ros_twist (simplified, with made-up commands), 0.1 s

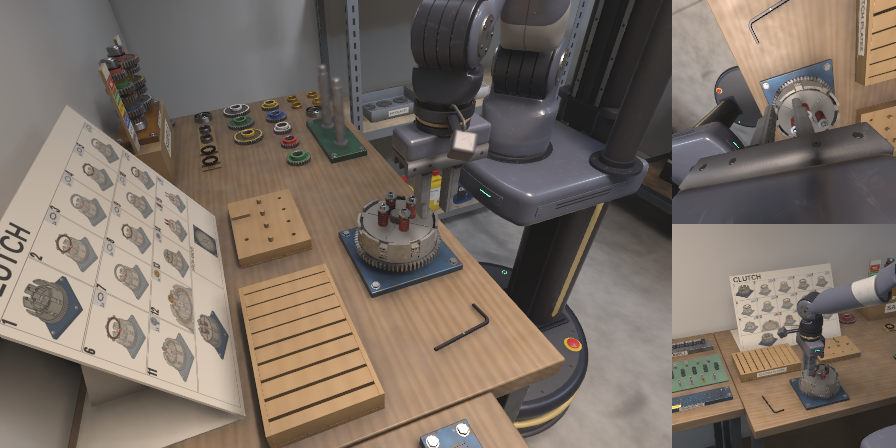R 390 242 1008, 0 0 -100, 100 0 0, 26. Base. Camera 635 631 1344, -20 -75 -63, -95 31 -8

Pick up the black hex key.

twist: {linear: {x: -0.014, y: 0.117, z: -0.055}, angular: {x: -0.02, y: 0.00, z: 1.54}}
gripper: {position: 0.026}
cmd_vel: {linear: {x: 0.000, y: 0.000}, angular: {z: 0.00}}
